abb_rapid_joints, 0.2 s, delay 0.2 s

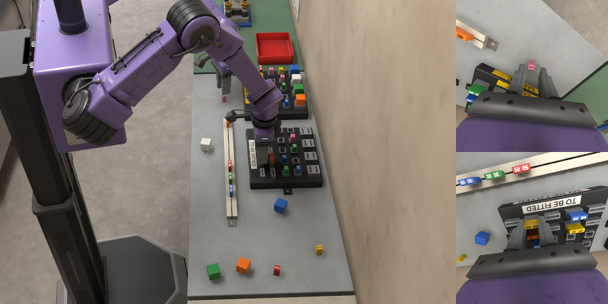R joints 130 -9 13 99 1 -36 41, 488 -124 929, 0 0 -100, 18 98 0, 28. L joints 111 47 45 112 74 68 -129, 449 220 918, 0 0 -100, -19 98 0, 30. Torso joints 833. Base. Camera 176 -1152 1987, 15 70 -70, 98 -21 -1
T_ROB_R: MoveAbsJ [130.1,-9.2,12.8,99.2,1.3,-35.6,41.5], vmax, fine, tool0;
T_ROB_R: g_MoveTo 27.7;
T_ROB_L: MoveAbsJ [110.6,47.1,45.0,111.7,74.5,67.9,-129.4], vmax, fine, tool0;
T_ROB_L: g_MoveTo 29.7;
Set_torso [833.0];
Set_base [0.0,0.0,0.0];

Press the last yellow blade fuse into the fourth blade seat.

T_ROB_R: MoveAbsJ [126.7,-9.6,12.1,97.4,0.8,-34.3,40.8], vmax, fine, tool0;
T_ROB_R: g_MoveTo 0.0;
T_ROB_L: MoveAbsJ [110.3,46.7,45.2,110.9,75.0,68.0,-130.0], vmax, fine, tool0;
Set_torso [831.9];
